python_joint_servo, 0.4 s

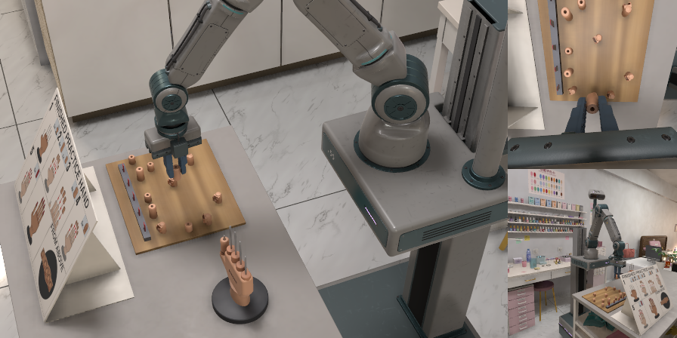R joints 26 34 12 113 -12 34 78, 511 -137 159, 1 0 -100, -100 -9 -1, 18. Torso joints 605. Base. Camera 796 1143 1470, -24 -66 -71, -93 35 -1
arm.servo_j([0.461, 0.593, 0.207, 1.964, -0.204, 0.593, 1.362])
arm.gripper.move(0.018)
torso.move(0.605)
base.move(0.000, 0.000, 0.000)

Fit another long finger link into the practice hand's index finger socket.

arm.servo_j([0.374, 0.416, 0.267, 2.032, -0.163, 0.706, 1.477])
arm.gripper.move(0.010)
